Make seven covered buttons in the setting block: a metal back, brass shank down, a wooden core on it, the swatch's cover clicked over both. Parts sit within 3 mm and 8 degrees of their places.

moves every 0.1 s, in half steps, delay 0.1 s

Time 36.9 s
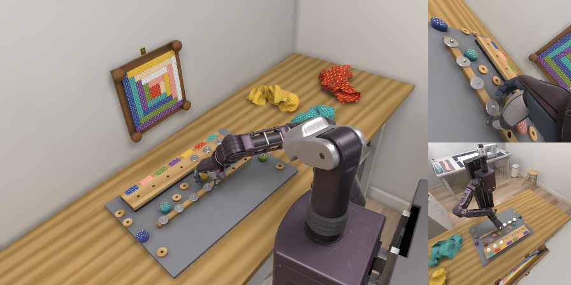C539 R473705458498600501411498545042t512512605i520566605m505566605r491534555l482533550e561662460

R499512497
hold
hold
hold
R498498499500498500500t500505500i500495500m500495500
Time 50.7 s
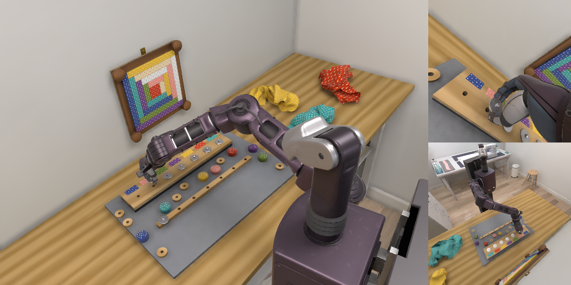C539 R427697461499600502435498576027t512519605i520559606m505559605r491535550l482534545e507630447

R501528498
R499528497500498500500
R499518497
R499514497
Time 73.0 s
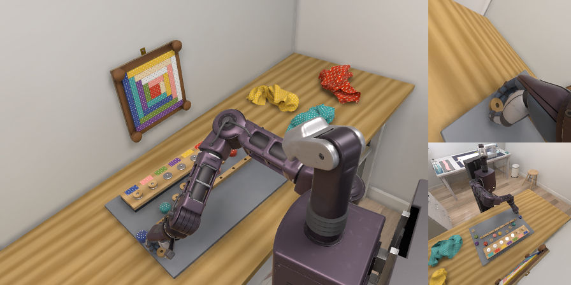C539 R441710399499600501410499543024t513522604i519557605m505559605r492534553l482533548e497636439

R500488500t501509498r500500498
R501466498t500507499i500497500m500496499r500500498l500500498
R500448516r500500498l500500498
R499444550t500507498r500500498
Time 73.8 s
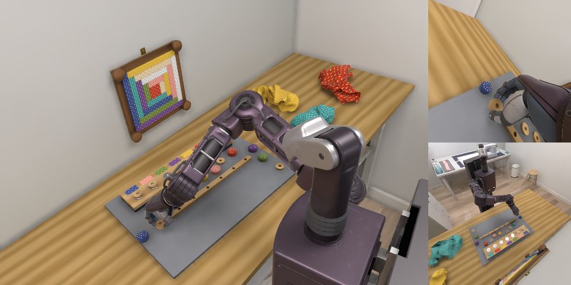C539 R440696417499600500410499543023t512522604i520556605m505558606r492534549l482533544e508627447

R495484608503502499500t501512497
R497488609t501514496i499494498m500492497
R498494607r500501499l500501499e537502519
R498496610500502500500e532506516
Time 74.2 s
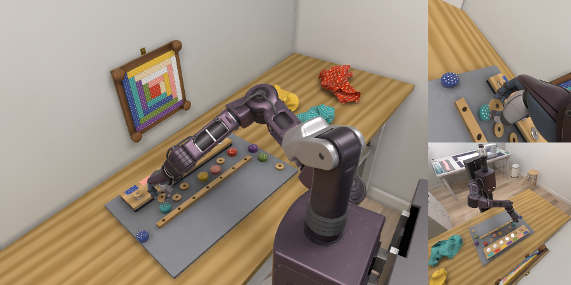C539 R439694440500600501410500543022t512522604i520556605m505558605r491534548l482534543e519627453

R497498609i499495499r500501499e527510513
R497502609e517516510
R496504597502502501500
R498506580
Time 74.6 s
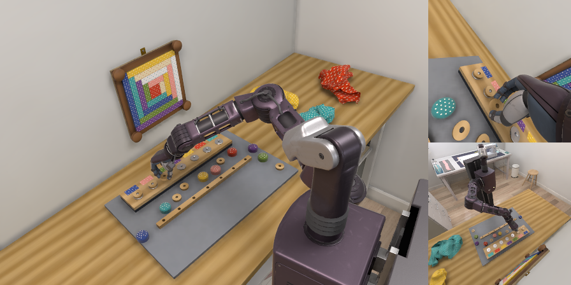C539 R438694463500600500410500544022t512523604i519556605m505558605r492535547l482535543e524629456

R500506548
R500502521
Rt501511497i500495499m500494498r500501500
Rt501509498i500496499
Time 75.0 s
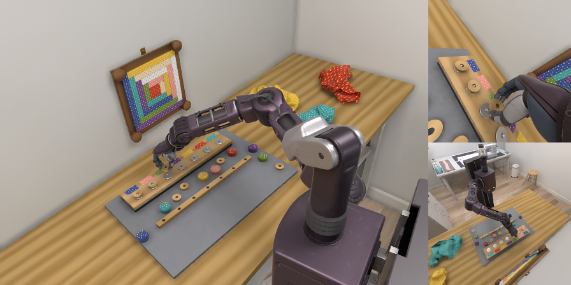C539 R438695472500600501411499545022t512523604i519556605m505558605r492535547l482535543e524632457

hold
hold
hold
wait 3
R500516496
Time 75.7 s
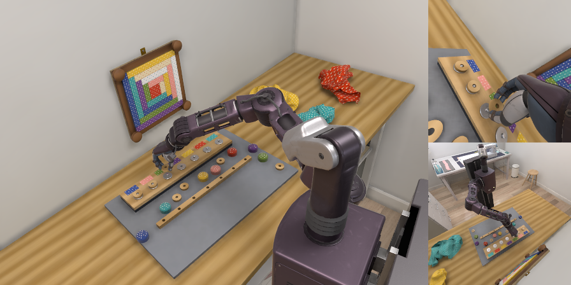C539 R438695472500600501411499545022t513522604i520556605m505558605r492536547l482535543e524632457

R501532494
R500532496
R499522497
R499514497
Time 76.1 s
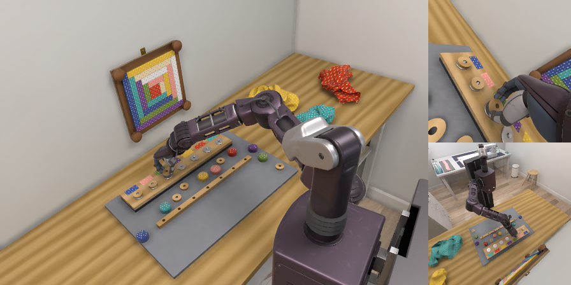C539 R438700471500600501411499545022t513522604i520556605m505558605r492536547l482535543e523635457

R499510497
R502506497
R502502497
hold
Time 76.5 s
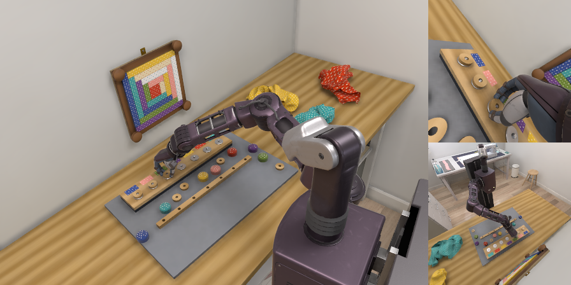C539 R438703471500600501411499545022t513522604i520556605m505558605r492536547l482535543e523636457

hold
R499498497500502500500t500508498i499497499m501495498
Rt500503500i500499500m500498500
R501498498500504500500t500499500i500501500m500501500
R501496498t500497500i500503500m499503500
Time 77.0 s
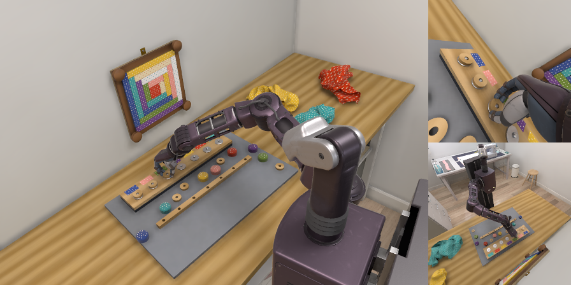C539 R438703471500600501411499546023t512522604i520556605m505558605r492536547l482535543e523636457

R501486498500504500500t500496500i500505500m500505500
R502476492t500492500i500507500m500507500r500498502l500499503e501480498
R514476464t500494500i500506500m500505500r500498503
R527482434500498500500m500502500r500498506l500498505
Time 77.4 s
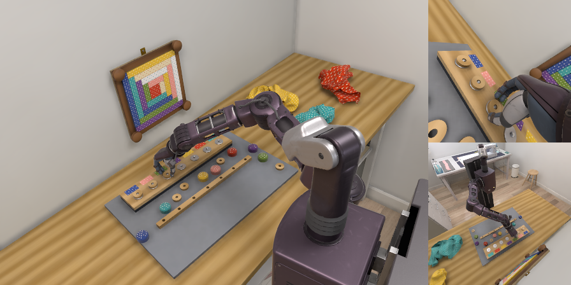C539 R438700471500600501412499548033t512517605i520561605m505563606r492536548l482535543e523634456

R537496417500496500500
R537508417500496500500l500500503
R529520434500496500500r500500502l501500501
R520526454r500500502l501500501
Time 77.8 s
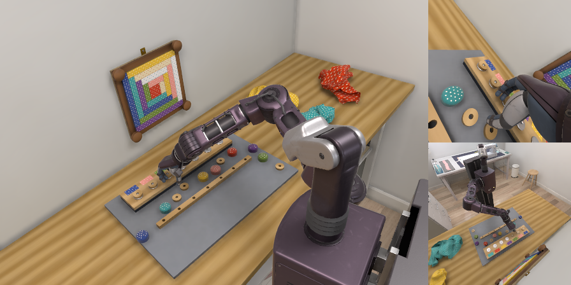C539 R445699456499600501411499546039t512513605i520565605m505565605r492534553l482533548e528631458

R511518474l501500501
Rl500500501
Rl500500501
hold
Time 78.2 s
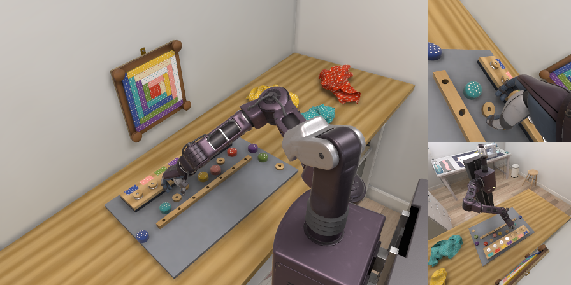C539 R447703450499600501411499545040t512513605i520565605m505565605r492534555l482533549e528633458

hold
R501518498
R499534497e491516499
R499536497e489516498
R501526498
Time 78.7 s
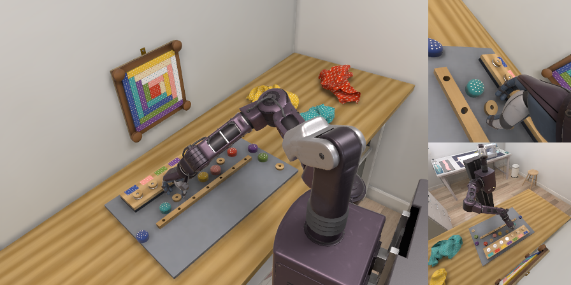C539 R447706450499600501411499545040t512513605i520565605m505565605r492534555l482533550e527635458

R501512498
hold
hold
R499502497500498500500t500506500i500494500m500494500
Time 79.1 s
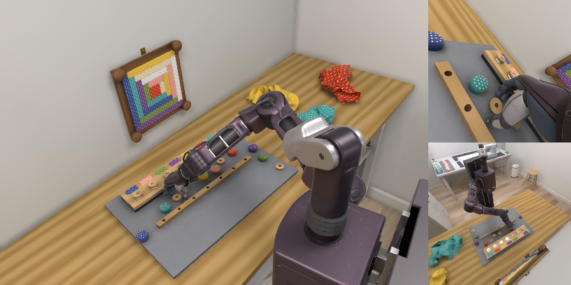C539 R447710450499600501411499545040t512513605i520565605m505565605r492534555l482533550e527636458

Rt500502500i500498500m500498500
R499502497500496500500t501508499i500497500m500496499r500500499l500500499
Rt501515497i499496499m500495498r500500497l500500498
R500500500500496500500t502516497i499494499m500494498l501500498
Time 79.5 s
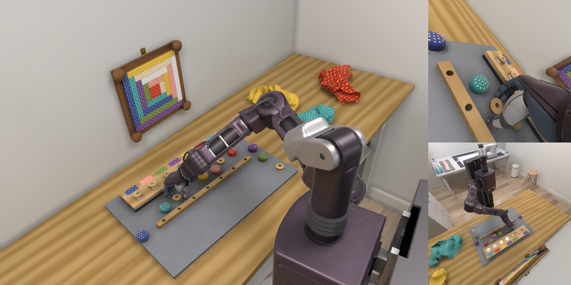C539 R447710450500600500410500543034t512515604i520562605m505561605r492534555l482533549e527636458

R500496500t501513498i499494499m500495499l501500498
R501476498i500495500m500494499r500500498l501501498
R500454500t500506499r500500498
R501436522t500505499i500497499m500495499r500500498l500500498
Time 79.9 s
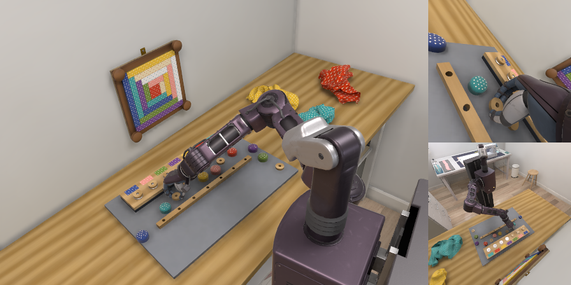C539 R447707450500600500409500542023t513523604i520558605m505559605r492534552l483533547e527635458

R504434549r500500498l500500498
R506446573500502500500r500500498e531486506
R506464585t500507499i500497500m500495499r500500498l500500498e530502508
R507480592501504498500t500508498i500496500r500501498l500501498
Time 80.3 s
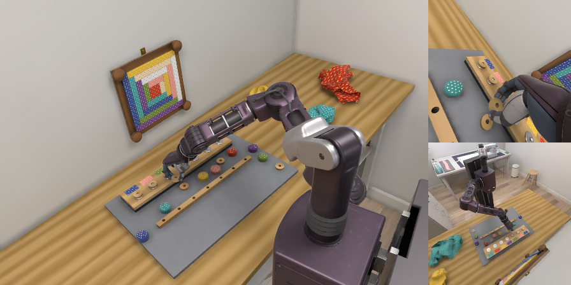C539 R448695462500600500410500543023t513522604i520558604m505558605r492534549l482534545e533630459

R508492593t500510498m500494499
R506502577502502501500t500511497i499495499m500493498
R505508559502502501500t500512497r499501499
R503506530t500513497i499494499m500492497l500501500
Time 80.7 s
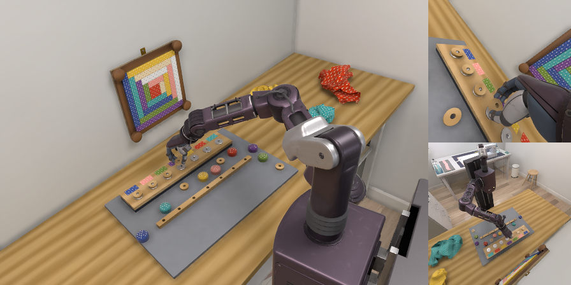C539 R449694480500600500410500544022t513523604i520557605m505558605r492535548l482535543e535633460

R502502508t500510498i499495499m500493498
Rt500508498i500497499r500501499
Rm500494498
Rr500501500
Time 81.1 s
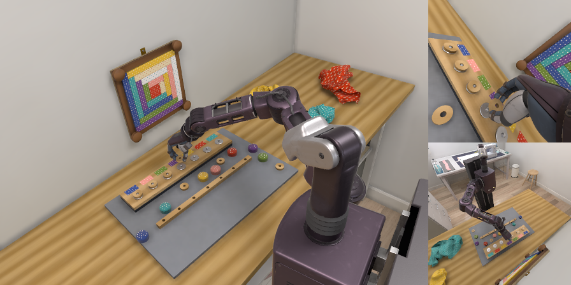C539 R450695482500600501411500545023t513522604i520557605m505558605r491536547l482535543e535634460

R499508497
R499524495
R499532495
R499528497
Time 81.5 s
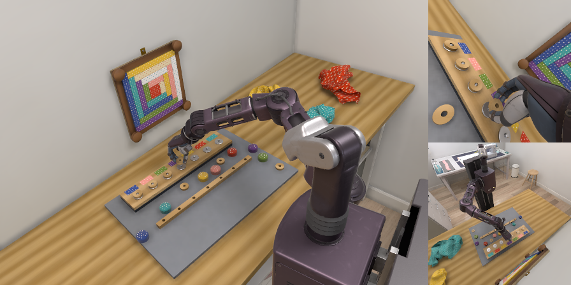C539 R449698482500600501411500545023t513522604i520557605m505558605r491536547l482536543e534635460

R501518498
R501512498
R502508497
hold
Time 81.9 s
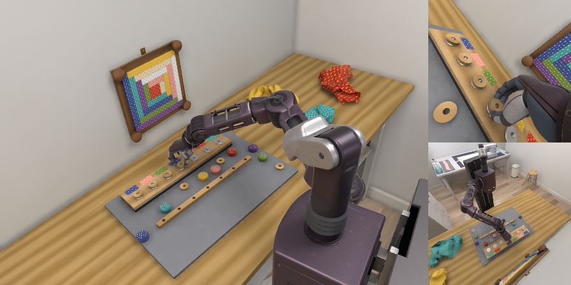C539 R449703482500600501411500545023t513522604i520557605m505558605r491536547l482536543e533638460

hold
hold
R499500497500498500500t500505499i500499500m500497499
Rt499500500i500499500m500499500
R499500497500496500500t500498500i500502500m500502500
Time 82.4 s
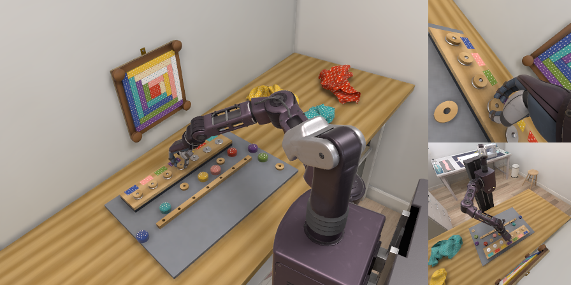C539 R449703482500600501410500544023t513522604i520557605m505558605r491536547l482536543e533638460

R501496498t500496500i500504500m500504500e500496500
R501486498500496500500t500493500i500508500m500507500r500500501l500500501e503490499
R500474496500494500500r500500503l501497503e503484499
R503476483500482500500r500499503l500499503e512494503
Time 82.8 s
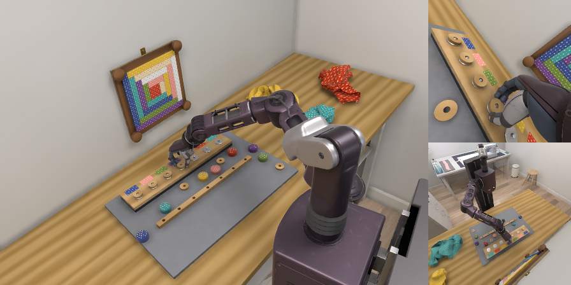C539 R449702482500600501409500542031t512518604i520561605m505562605r491536547l482536543e533637460

R504482473502470501500r500498505l501498504e520504505
R507492465500462500500r500499503l500499503e520510505
R506496462500460500500r500500503l500499503e514508504
R507500460500460500500r500500502
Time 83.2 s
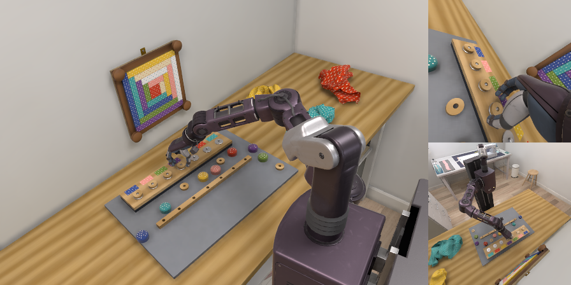C539 R450698478500600501403500525039t512514604i520565605m505565605r492534552l482533548e536637461

R507502460500462500500
R507504460500462500500r500500501l501500501
R506506462500460500500r500500501
R507510465500460500500
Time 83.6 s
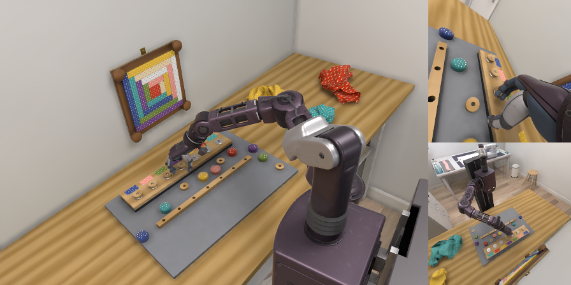C539 R451699470500600501400500497039t512513604i520565605m505565605r492534554l482533549e538639462

R506514466500462500500
R503516474500464500500r500499501
R503514483500470500500
R502508489500482500500
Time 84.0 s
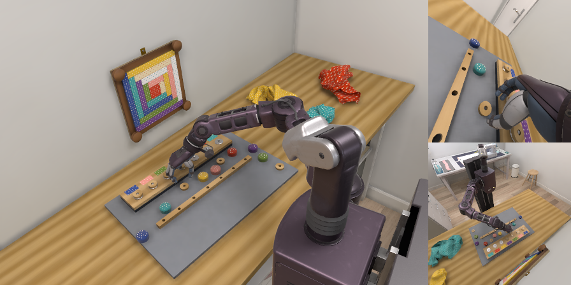C539 R452702464499600501405500470039t512513604i520565605m505565605r492534555l482533550e538644462

hold
R500498496500498500500
hold
hold
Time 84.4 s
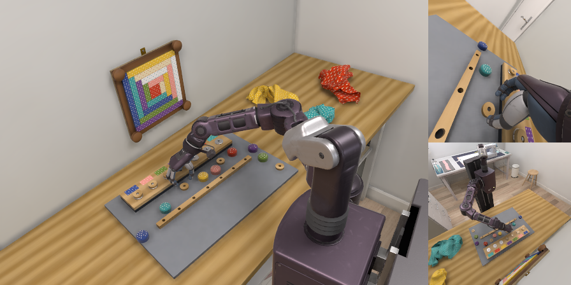C539 R452703463499600501407499462039t512513604i520565605m505565605r492534556l482533550e537645461

R501518498
R502534497
R502536497
R501524498e498506499
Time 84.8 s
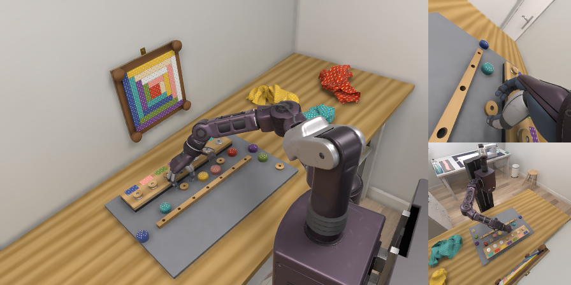C539 R453707463499600500407500462039t512513604i520565605m505565605r492534556l482533550e537647461

R501512498
hold
hold
R500500500500502500500t500506500i500495500m500494500
Rt500502500i499498500m500498500
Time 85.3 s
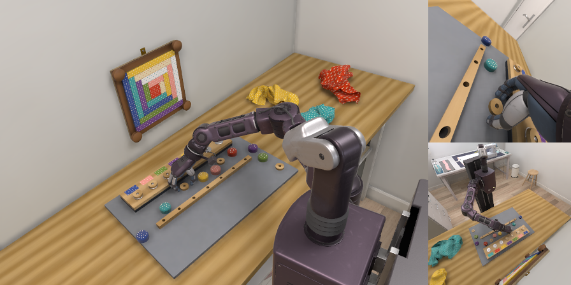C539 R453710463499600500407500462039t512513604i520565605m505565605r492534556l482533550e536648461

R500500500500504500500t501507499i499498500m500497499r500500499l500500499
R501500498500504500500t501513498i499496500m500496499r500500497l500500498
R501500498500504500500t501515497i500494499m500494498
R499496497t501512498i500494499l501500498
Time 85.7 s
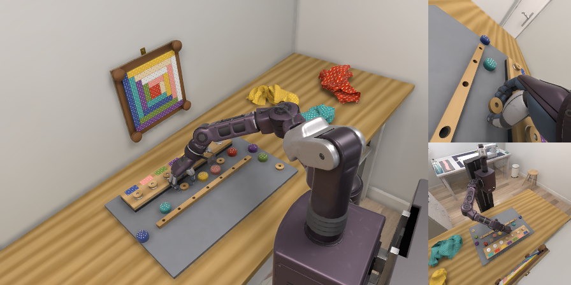C539 R453710463500600500407500464030t513518604i519562605m505561605r492534555l482533549e536648461

R501478498t500508498i500493499m500494499r500500498l501501498
R502454501500502500500t500506499i499494499m500496499r500500498
R507436520500508500500t500504499i499495499m500497500r500500498l500500498
R513434542500516500500t500505499i499496499r500500498l500500498
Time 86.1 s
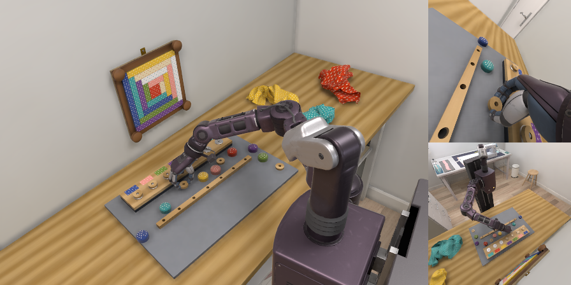C539 R453706463500600500406500466023t513523603i520559605m505558604r492534552l483533547e537646462

R519448567500520500500r500500498
R523464580500520500500t501507499r500500498l500500498e511486502
R525478589500518500500
R523490588502518501500
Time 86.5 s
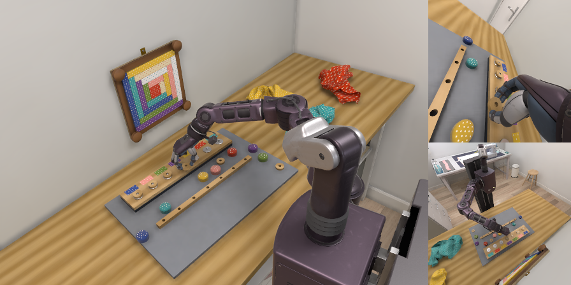C539 R456695476500600500402500478024t513523604i520559605m505558605r492533550l482533545e541642462

R520504572502518501500t501508498i500495499m500496499r500501499l500501499
R515508553500516500500t501510498i500494499
R510506527501510498500t501508498i500495499
R503502506m500497499r500501499l500501500
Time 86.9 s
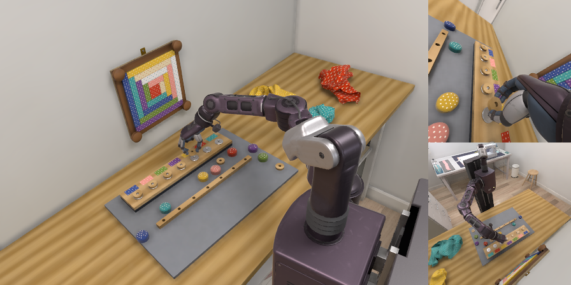C539 R461695492499600499400499490023t513523604i520559605m505558605r492534548l482534543e540644462

hold
hold
R500516500
R501530503r499501499
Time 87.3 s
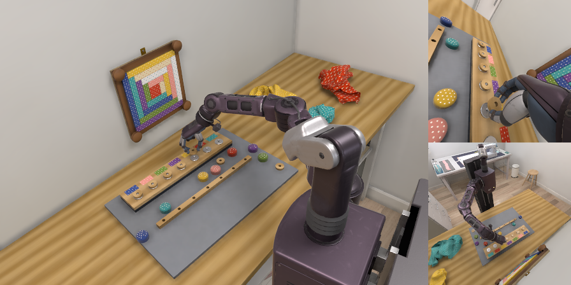C539 R461695493500600500400500492023t513523604i520559605m505558605r492535547l482535543e540644462

R501532503
R500522500
R501514498
R501510498
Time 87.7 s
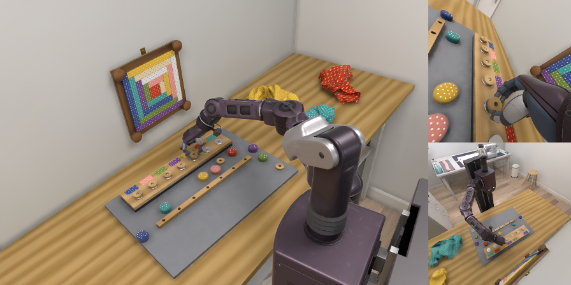C539 R461701494500600500400500492023t513523604i520559605m505558605r491536547l482535543e538647462

hold
hold
hold
R500500496500498500500t500504499i499498500m500499500
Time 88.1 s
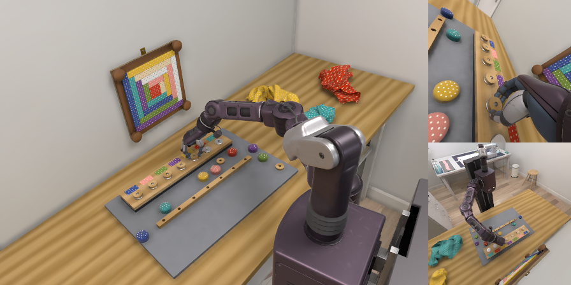C539 R461703494500600500400500492023t513523604i520559605m505557605r491536547l482535543e538648462

Rt500501500i500499500m500499500
R501498498500496500500t500498500i500502500m500502500
R501496498t500496500i500504500m500504500
R499486497500496500500t500492500i500507500m500507500r500500501l500500501
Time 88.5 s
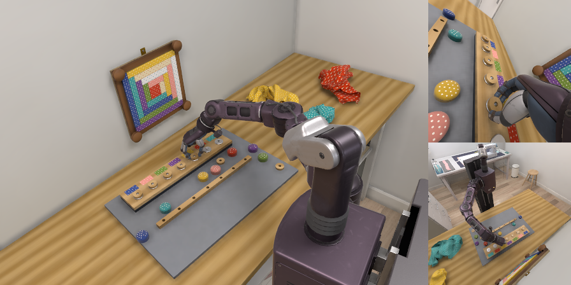C539 R461703494500600500401500490026t513521604i520560605m505559605r491536547l482535543e538648462

R505476496502496501500i500505500r501497503l500499503
R536474493502490501500i500502500r500498505e537484508
R571482493500482500500r500499503l501498504e568488507
R591494491499478502500r500500502l500500503e582496506
